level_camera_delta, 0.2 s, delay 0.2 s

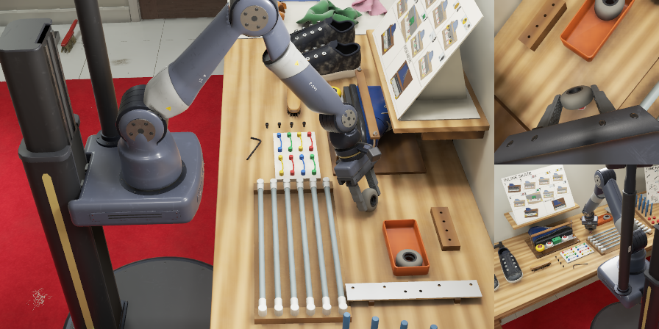R 252 1109 1218, 34 90 -26, -60 0 -80, 56. Base. Camera 1144, -2 63 78, 100 4 0

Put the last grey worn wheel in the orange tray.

R502478500518500524497 B500500500
